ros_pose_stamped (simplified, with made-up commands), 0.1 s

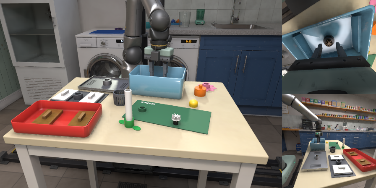R 400 177 67, 0 0 -100, 32 95 0, 47. Camera 1230 224 360, -90 -13 -41, -14 99 -1
pose: {position: {x: 0.3999, y: 0.1770, z: 0.0673}, orientation: {x: -0.164, y: -0.987, z: 0.000, w: 0.002}}
gripper: {position: 0.0465}

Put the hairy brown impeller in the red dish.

pose: {position: {x: 0.3998, y: 0.1770, z: 0.0463}, orientation: {x: -0.164, y: -0.986, z: -0.001, w: 0.002}}
